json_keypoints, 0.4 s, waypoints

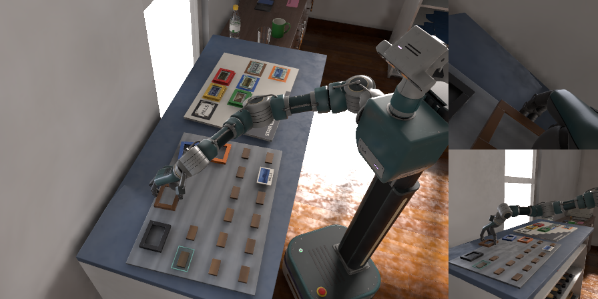R 729 -186 57, -2 0 -100, 86 -51 -1, 71, tips 15 3 125, 24 88 126, 6 88 125, -9 41 58, -21 40 52. Base. Camera 792 577 1144, -22 -62 -75, -95 32 1
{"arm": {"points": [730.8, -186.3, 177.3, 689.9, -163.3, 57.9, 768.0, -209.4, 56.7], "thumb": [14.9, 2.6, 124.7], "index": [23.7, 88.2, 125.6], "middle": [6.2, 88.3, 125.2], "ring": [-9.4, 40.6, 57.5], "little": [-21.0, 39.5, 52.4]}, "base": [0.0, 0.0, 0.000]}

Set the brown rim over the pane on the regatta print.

{"arm": {"points": [691.2, -264.2, 193.0, 650.0, -251.1, 74.8, 720.6, -279.5, 71.6], "thumb": [15.9, 24.9, 124.6], "index": [22.7, 76.4, 125.6], "middle": [6.1, 77.7, 124.1], "ring": [-10.4, 41.5, 56.7], "little": [-20.8, 40.0, 51.9]}}
